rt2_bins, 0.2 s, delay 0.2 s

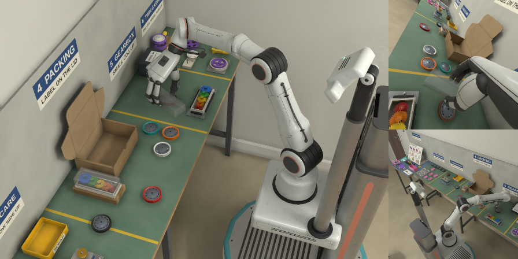R 642 -141 67, 1 4 -100, 47 88 4, 52, tips 21 30 176, 34 103 178, 9 103 178, -14 60 80, -31 60 72. Base. Camera 43 1178 1380, 23 -65 -72, -94 -33 -1

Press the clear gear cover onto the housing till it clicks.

0 111 114 131 128 128 99 185 128 128 128 128 128 128 128 128 128 128 128 128 128 128 128 128 128 128
